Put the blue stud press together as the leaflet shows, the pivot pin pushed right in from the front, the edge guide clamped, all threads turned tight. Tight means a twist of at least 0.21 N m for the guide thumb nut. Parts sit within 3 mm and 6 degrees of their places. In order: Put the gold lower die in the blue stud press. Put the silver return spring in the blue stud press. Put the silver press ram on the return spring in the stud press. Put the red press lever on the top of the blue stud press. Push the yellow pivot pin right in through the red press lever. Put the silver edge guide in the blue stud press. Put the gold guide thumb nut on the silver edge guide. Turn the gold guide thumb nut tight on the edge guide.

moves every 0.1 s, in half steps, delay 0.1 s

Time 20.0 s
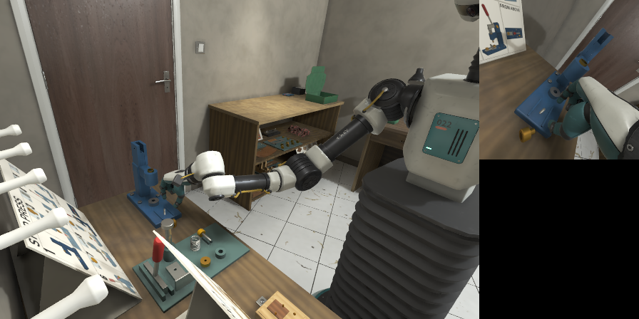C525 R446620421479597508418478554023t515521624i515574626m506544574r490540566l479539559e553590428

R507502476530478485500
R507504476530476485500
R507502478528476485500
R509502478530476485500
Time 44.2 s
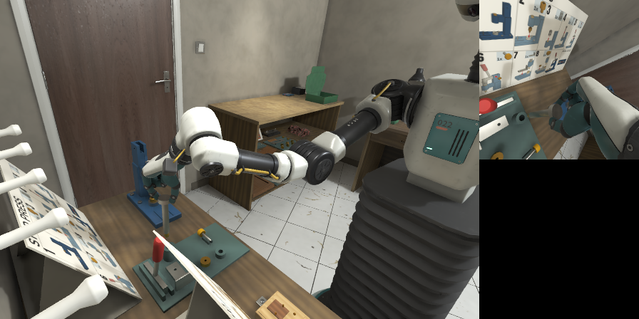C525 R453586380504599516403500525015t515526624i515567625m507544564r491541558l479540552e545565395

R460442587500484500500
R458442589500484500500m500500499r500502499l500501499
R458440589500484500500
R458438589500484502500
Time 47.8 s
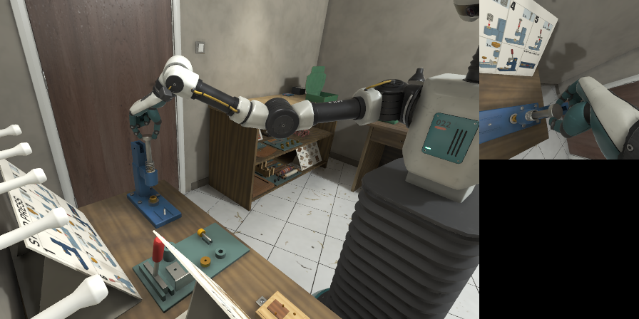C525 R428569431499599517400500493015t515526624i515567625m507545562r490543556l478541551e528546427

R506524500
R506524500
R506514500
hold
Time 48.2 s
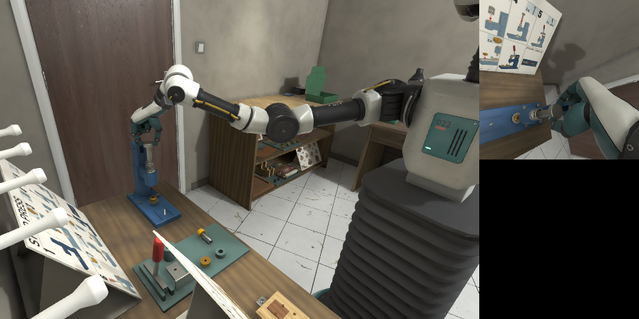C525 R428575432499599517400500493015t515526624i515567625m507545562r490543556l478541551e529550428

hold
hold
R504514500
R504536500
R506552500
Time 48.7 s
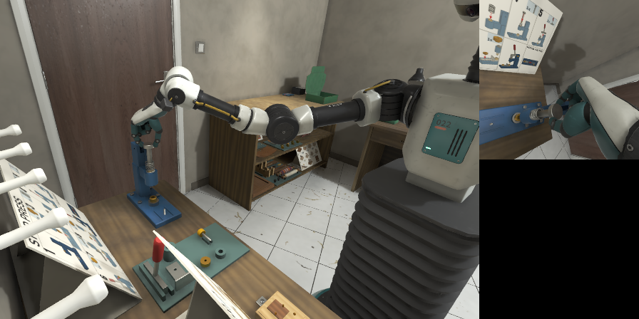C525 R428576432498599517400499493015t515526624i515567625m507545562r490543556l478541551e529551428

R506548500
R504536500
R504522498
R506508498
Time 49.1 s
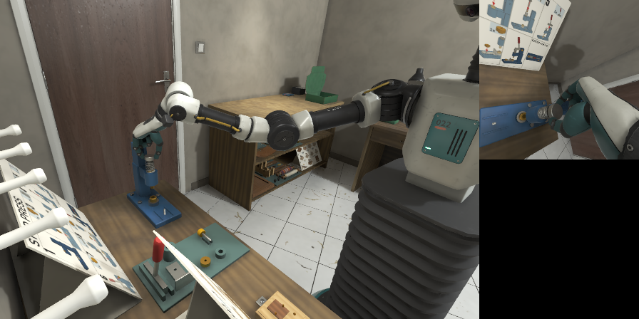C525 R428586432499599517400500493015t515526624i515567625m507545562r490543556l478541551e531556429

hold
hold
hold
R504496500t501507498i501492498
Rt500499500i500499500
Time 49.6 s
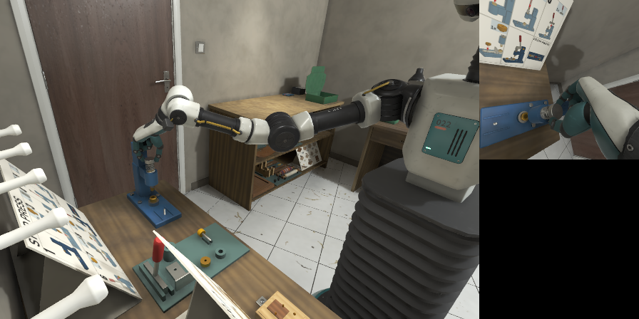C525 R428588432499599517400500493015t515526624i515567625m507545562r490543556l478541551e531557429

R506496500t500498500i500502500
Rt500496500i500504500
hold
Ri500502500
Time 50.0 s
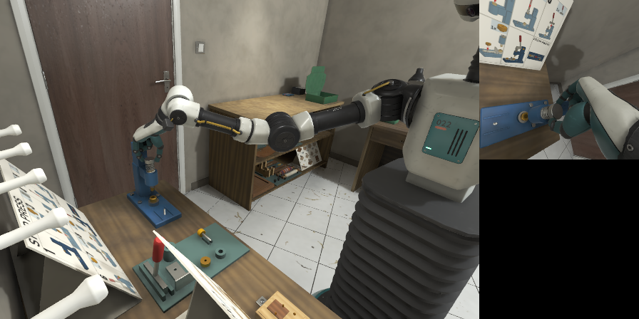C525 R428588432498599517400500493019t515524624i515570625m507545562r490543556l478541551e531557429

Rm500499504r500499502l500499502
Ri500501500m500498507r500498506l501498505
Rt500499500i500501500m500498508r500499505l500499504
Ri500501500m499500506r500499503
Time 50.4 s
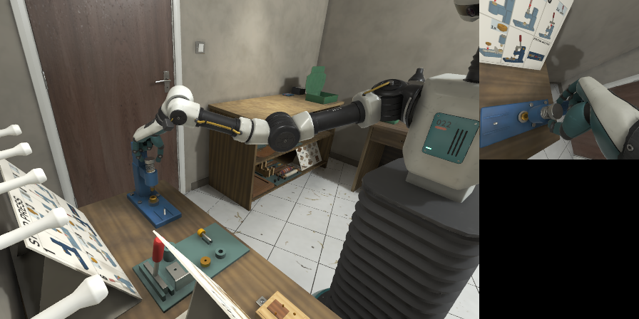C525 R428588432499599517400500493021t515521624i515572625m507543566r490542558l478540553e531557429

Ri500501500m499501505r500500502l500500502
Rr500500502
Rr500500502
R504492498r500500502l500500502
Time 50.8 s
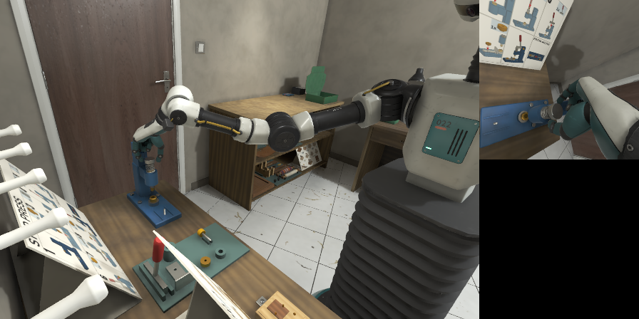C525 R428588432499599517400500493023t515521624i515574625m506543573r490541562l478540557e531557429

R510474492498502502500r500500502
R516460480494504504500r500500502
R529468455486508510500l501500501
R540488431478514517500m500500501r500499501l501500501
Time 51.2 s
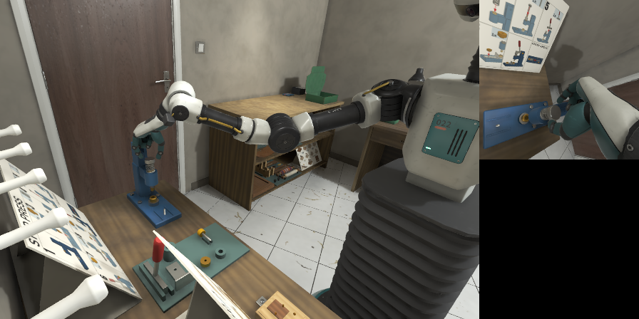C525 R429583429497599514400497495023t515521624i515574625m506544574r490541565l478540558e531558429

R548502419474518519500r500499501
R546504417472518519500
R546504415472518519500
R548504415472518519500
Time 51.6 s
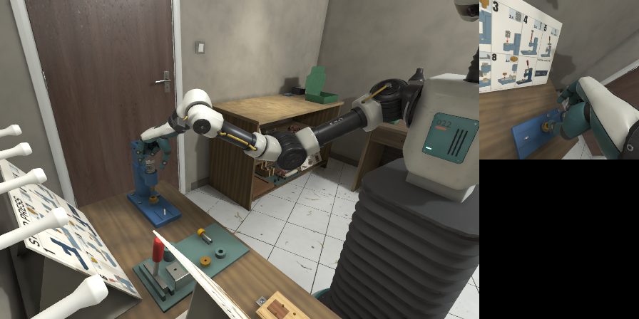C525 R437584412484599498402484508023t515521624i515574625m506543574r490540566l479539559e538573429

R548504417472518519500
R548508417472518519500
R548512415474520519500
R546514415474522519500
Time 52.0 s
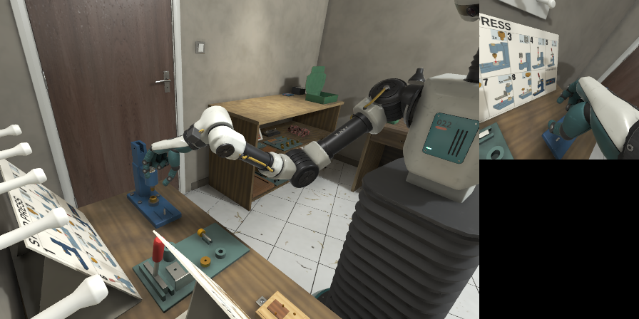C525 R445585395470594483407474525023t515521624i515574625m506543574r490540566l479539559e548584423

R548516413474522519500
R548520413474522517500
R548524413476524515500
R548528413476526515500
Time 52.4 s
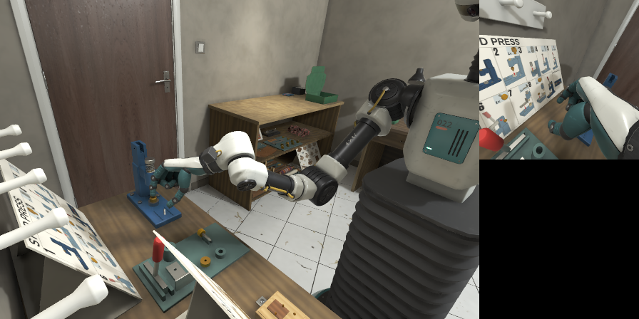C525 R453589377455585474416469544023t515521624i515574625m506543574r490540566l479539559e559592411

R546532415476526513500
R546532417476526513500
R538526431480522510500
R529520449486516506500
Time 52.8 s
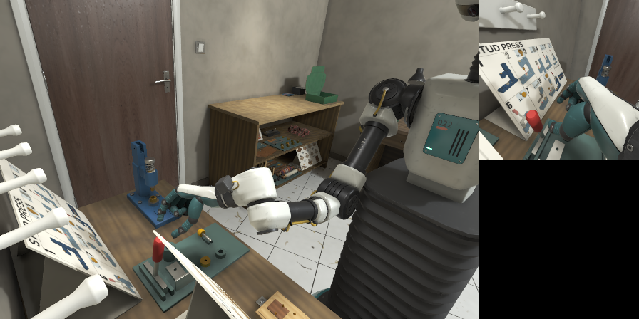C525 R461596360443576470428471563023t515521624i515574625m506543574r490540566l479539559e571594398

R517510474492508504500
R508502490496504502500
hold
R502496500
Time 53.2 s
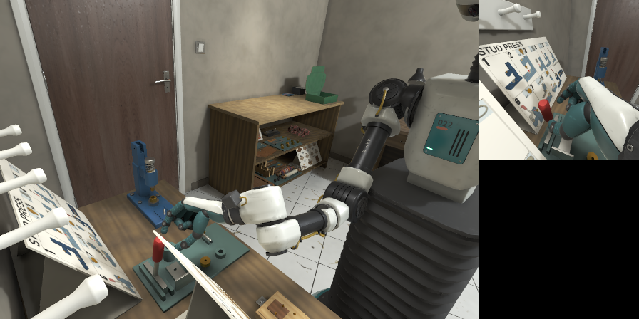C525 R464598355439573470433472569023t515521624i515574625m506543574r490540566l479539559e575594394

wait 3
R500496500
hold
R500496502
hold
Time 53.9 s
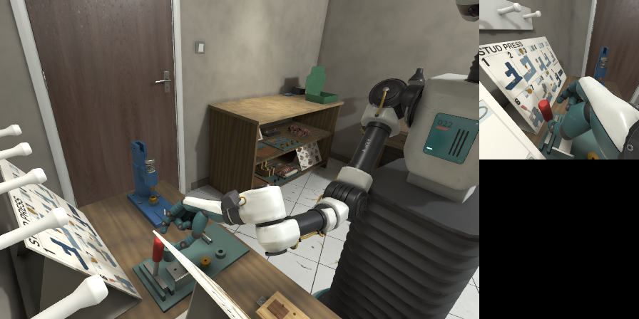C525 R464598355439573470433472568023t515521624i515574625m506543574r490540566l479539559e574593394

R502496500
hold
R496504496
R484520490
R474530487500500498500t500504500i500496500
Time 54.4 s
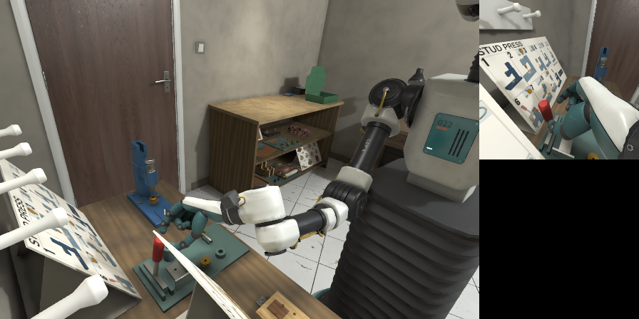C525 R463598355439573470433472568023t515521624i515574625m506543574r490540566l479539559e574593394

R474532485
R482522488i500496500
R494510494t500503500i500496500
Ri500496500
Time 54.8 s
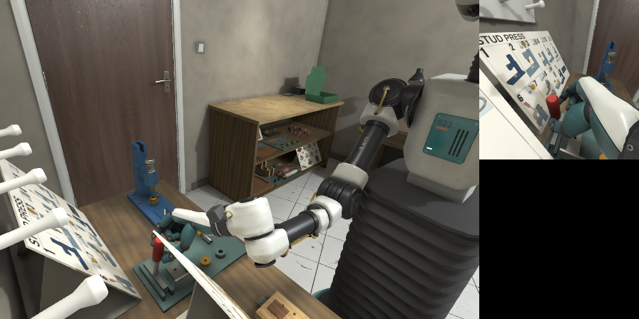C525 R458605352440574470432473569018t515524624i515570625m506543574r490540566l479539559e570590393

Rt500503500i500496500
Ri500495500
Rt500503500i500495500
Rt500503500i500495500
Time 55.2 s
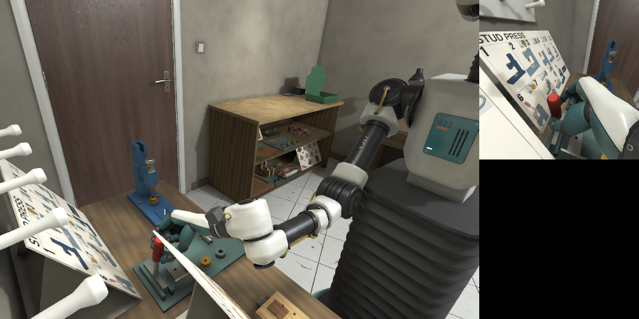C525 R458605352440574470432473568013t515527624i516566625m506543574r490540566l479539559e569590393

R502496500t500499500i500498499
Rt500505499i500493498m500500499r500500499
Rt501511497i502487496m500500497r500500497l500500497
Rt501515496i502484495
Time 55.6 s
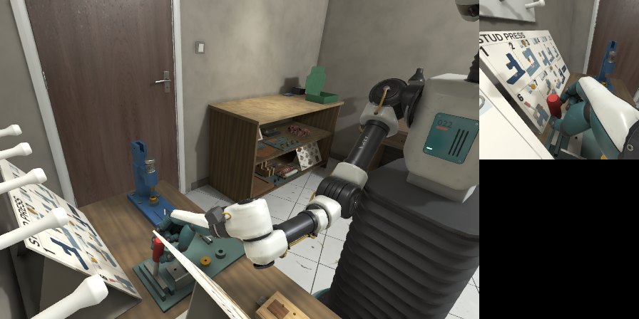C525 R457605352440574470432473568010t515528624i515563625m506544574r490540565l479539559e569590393

Rm500500497r500500497
Rt501516496i502484495m500500497r500500497l501501498
R504492500m500500497l501501498
R502468500t501510498i502489497m500500497r500500497l501501498
R502442502t501506499i501493498m500500497r500500497l500500498
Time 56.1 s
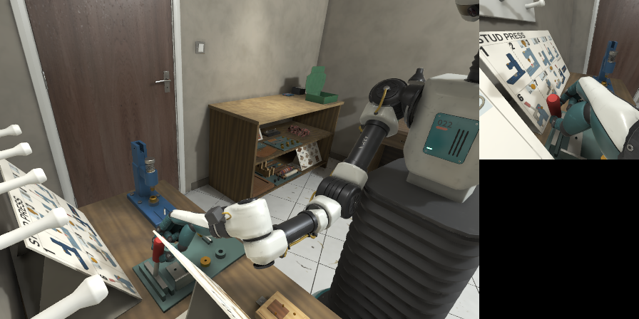C525 R457605352440574470432473568008t515530624i515562625m506544570r490540561l479540555e569590393

R496422516498500504500t501507498i501493498m500500497l500500498
R493424538498502504500t501510497i501491497m500500497r500501498l500500498
R485428564498506506500t502512497i502491497m500500497l500501498
R480434580496506506500t501509497i501492497m500501497r500501498
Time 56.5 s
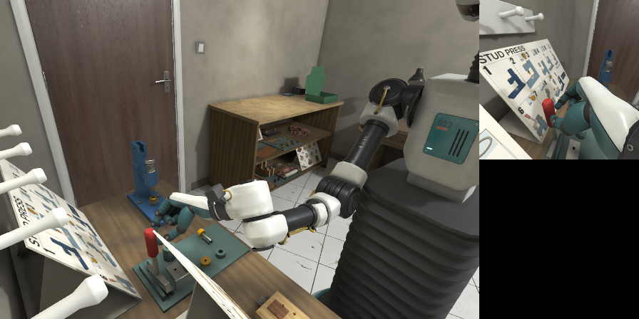C525 R456593355439573469433473569001t515534623i516556624m506544566r490540558l479541553e568589394

R476436589496506506500t500507498i501493498r499501499
R474434589496506508500t499496503i499505503m500499510r500499509l500498508
R476428591496508508500t499496503i499505503m500499511
R476430591496508508500t499498503i499503503
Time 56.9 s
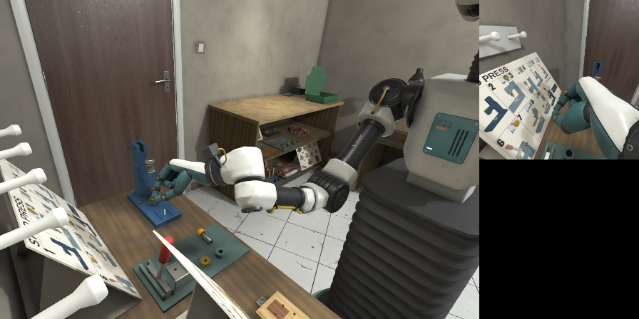C525 R451580372434569470437471572000t516539622i517552623m506544565r490541558l479541553e563590402

R476428591496508508500t500503501i500498501
R483450564t500505500i500496500
R495474528t500506500i501495500
Rt500506498i501493498r500500499
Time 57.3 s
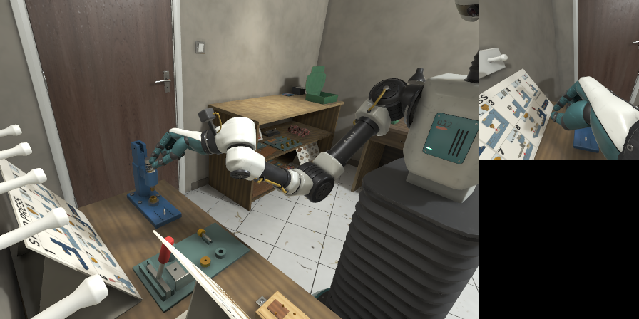C525 R447568390430565471442471576000t515539625i516554626m506544574r491540566l478539559e556589412

Rt501513495i502487495m500500497r500500497l501500497
R506498496t502515494i503484494
R514512484500498500500t501507497i501494497m500500498r500500499l501500499
R525530463t501490500i499510500m500500501r500500501l500500501
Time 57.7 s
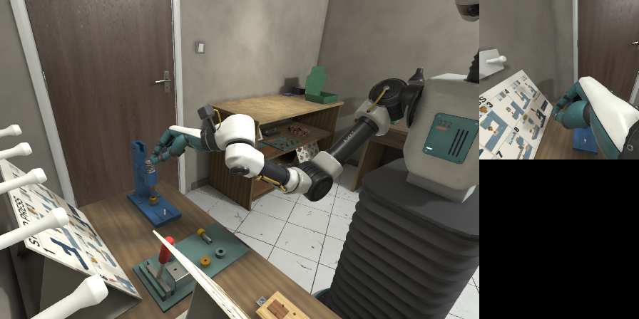C525 R447567390430565472442470576000t515542624i517551625m506544572r491540564l479539557e555589412

R537546445500496498500t500479500i497521500m500500503r500500502l500500502
R542554433500494498500t500479501i498521501l500500502
R544556431500494498500
R544558433500494498500i499506500
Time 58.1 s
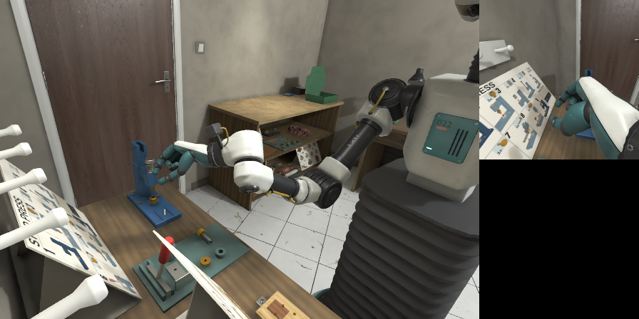C525 R452576380431566470440471574016t515525624i516568626m506544574r491540565l479539559e563593407

R545556435500494498500
R543556435500494498500
R542554433500496498500
R541554435500496498500t500501500
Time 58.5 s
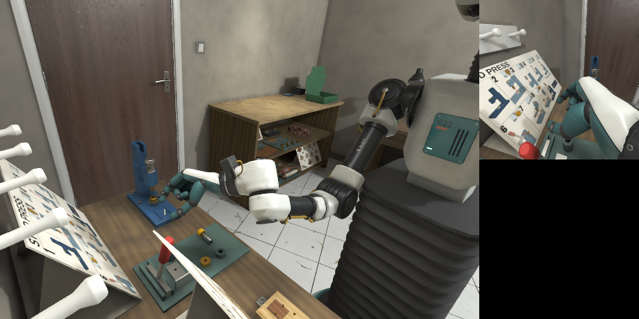C525 R461588367433567467436472572024t515519625i515574626m506544574r491540566l479539560e572596400

R535544447500496498500
R527532461
R516514480500498500500
R508504492
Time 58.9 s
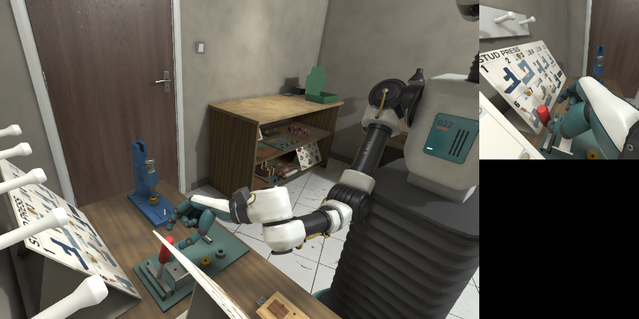C525 R467598355435568466435473571024t515520625i515574626m506544574r491540566l479539560e579597395

hold
hold
R490510494498498500500
R478524489t500506500i500495500
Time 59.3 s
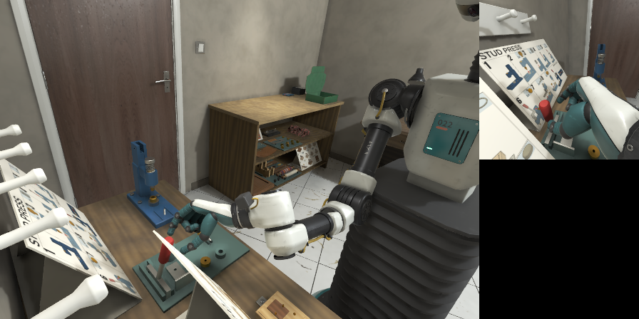C525 R468599354435568466434473570024t515520625i515574626m506544574r491540566l479539560e579597395

R472532485
R476524485t500506500i500494500
R486514490t500505500i500494500
Rt500505500i500494500
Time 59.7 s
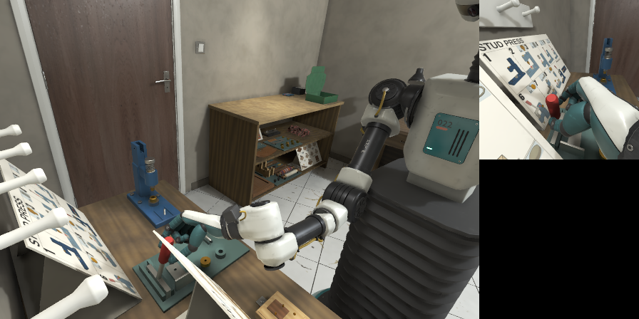C525 R462605352436568465434473570015t515526625i515569626m506544574r491540566l479539560e575595395

Rt500505500i500494500
Rt500502500i501494500
Rt500504499i500495499
Rt501512496i502488496m500500498r499501498l500500498
Rt502519493i503481493m500500497r500500497
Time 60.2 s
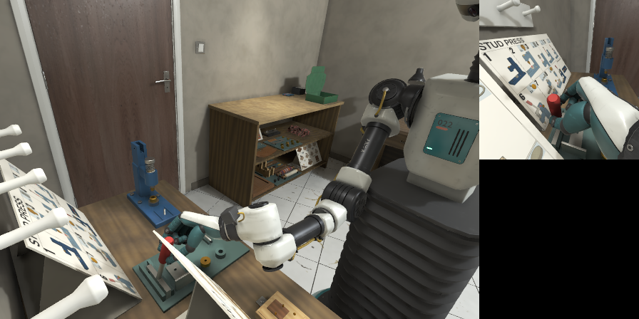C525 R462605351436568465434473570010t515529625i515564626m506544574r491540566l479539560e574594395

Rt502521492i504480492m500500497l501500497
Rt502521493i503480492m500500497r500500497
Rm500500497r500500497l501500498
Rm500500497l500500498
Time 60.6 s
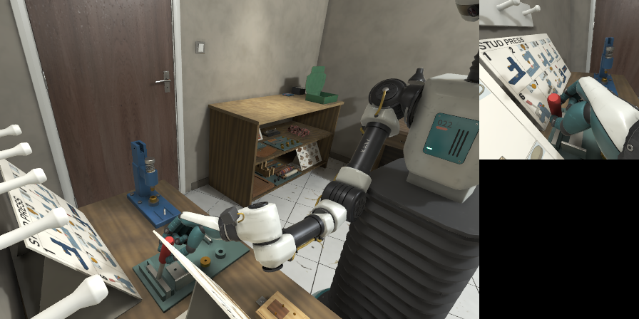C525 R462606351436568465434473570008t515531624i516563625m506544570r490540562l479539556e574594395

Ri503480493m500500497r500500497l500500498
Rt502518495i503483495m500500497l500500498
Rt502511497i502489497m500500497r500501497l500501498
R502494500t501509498i501491498m500500497l500501498
R502482500i501490497m500500497l500501498
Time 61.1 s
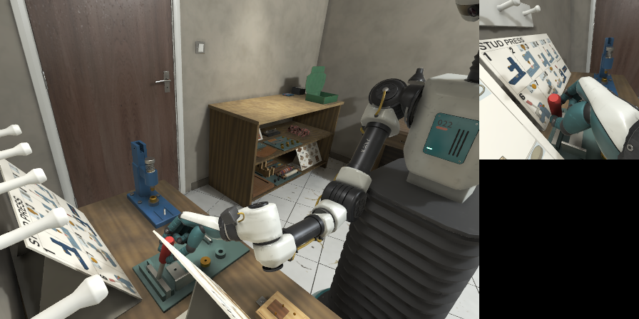C525 R462605351436568465434473570008t515530624i516563626m507544566r491540558l479540553e574594395

R502470500r499501499
R502458500500500502500t502511497i502489497m500501498l500501499
R504456500t503514496i502488496r499501499
R504456500t503516495i502486495r500501499l500501499
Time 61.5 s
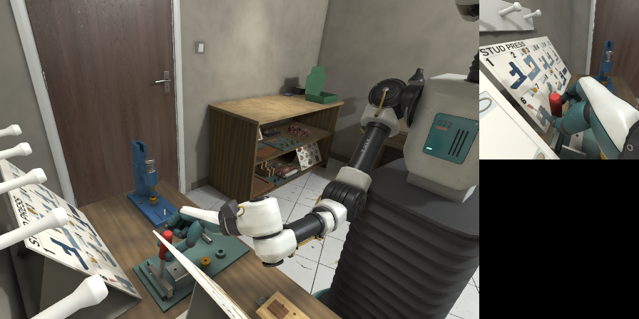C525 R461601351436568465434473570009t515530624i515563626m507545563r490541557l478541552e574594394

R504462500t503518495i503484495r500502499
R504474500t503520494i503482494
Rt502521493i503480493
hold
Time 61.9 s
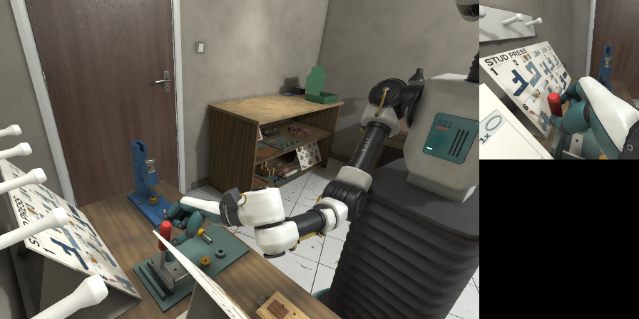C525 R462595351435568465434473570008t515531624i515563626m507545563r490543556l478542551e574593393

hold
R495478522500500502500
R485460546500502504500
R478442571498504506500
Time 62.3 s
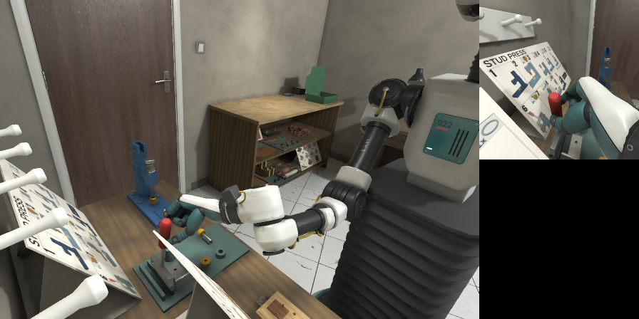C525 R461593354435567465434473570008t515531624i515563626m507545562r490543556l478542551e574593394

R474436581498504506500
R472428589498506506500
R470428589498506506500
R472428589498506506500
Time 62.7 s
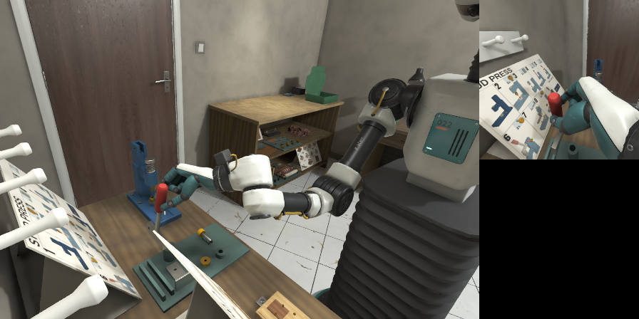C525 R455582370431564466437471572008t515531624i515563626m507545562r490543556l478542551e568594401

R472428589500504506500
R472428589500506506500
R470428589500506506500
R470430591502506504500
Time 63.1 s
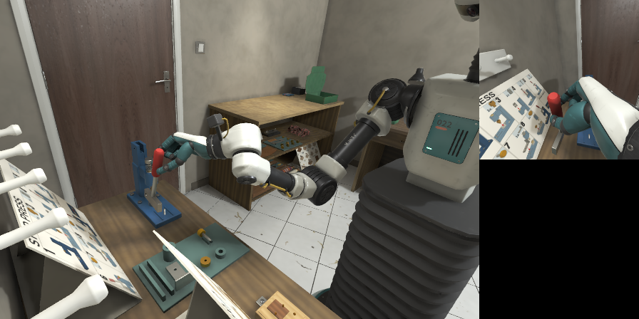C525 R449568388428562468441470575008t515531624i515563626m507545562r490543556l478542551e559593412

R470436593506506500500
R470442595512508494500
R470448593516510490500
R474460581516510490500
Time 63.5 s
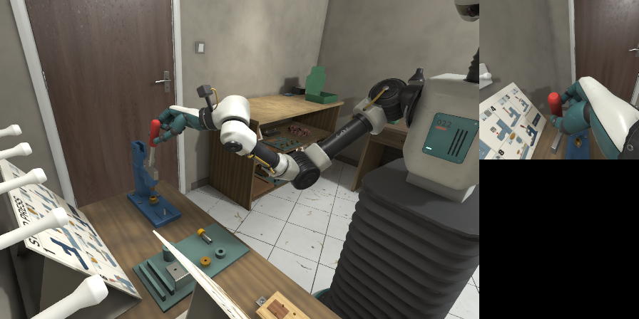C525 R442557408428565474443467575008t515531624i515563626m507545562r490543556l478542551e550587425

R476468569514508492500
R477484549510506494500
R477496535508504496500
R474506521504502498500
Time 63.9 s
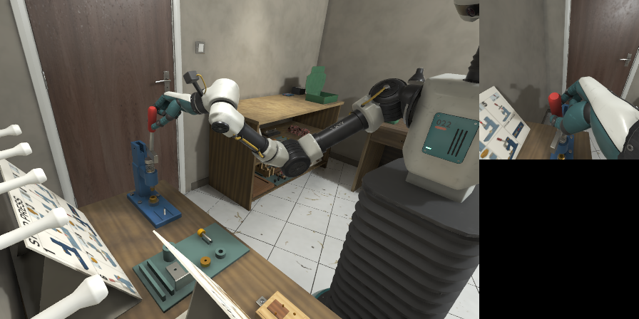C525 R437553421431571483445464575008t515531624i515563626m507545562r490543556l478542551e543580431

R476510513
R486506504
hold
R504492500
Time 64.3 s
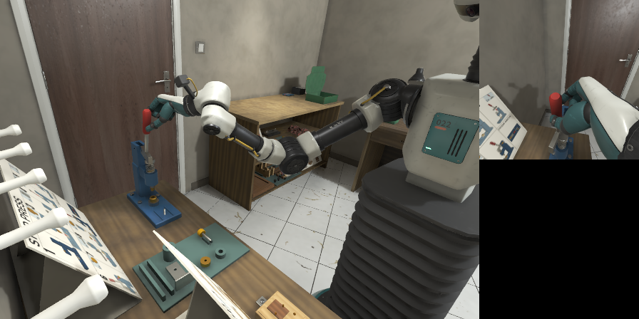C525 R432556423432571484445464575008t515531624i515563626m507545562r490543556l478542551e541578432

hold
Rt503520493
hold
hold
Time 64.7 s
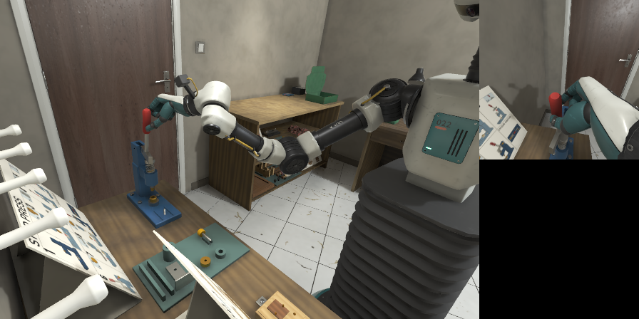C525 R432556423432571484445464575008t515531624i515563626m507545562r490543556l478542551e541578432

R500494506502500498500
R494494512504502496500
R490494514
R490496510
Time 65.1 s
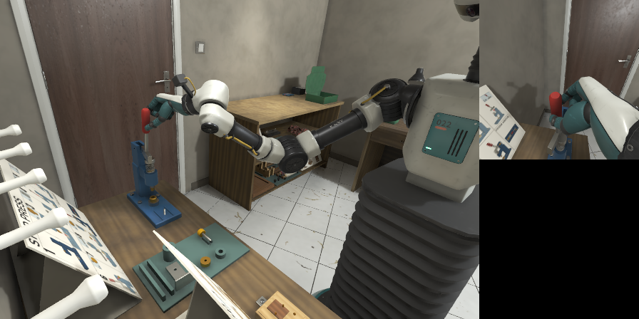C525 R431556425433573486445464575008t516531624i515563626m507545562r490543556l478542551e541577432

R490496502
R492492498500498502500
R498492502500492502500
R504494514500484500500
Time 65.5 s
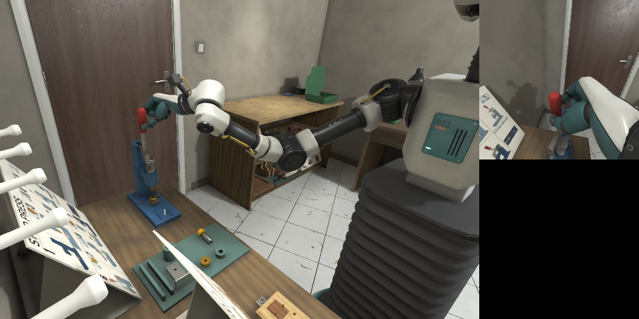C525 R428556425433573485444464575008t516531624i515563626m507545562r490543556l478542551e540575432

R509494524500478500500
R509492528500476500500
R503494528500480502500
R497494526500484502500
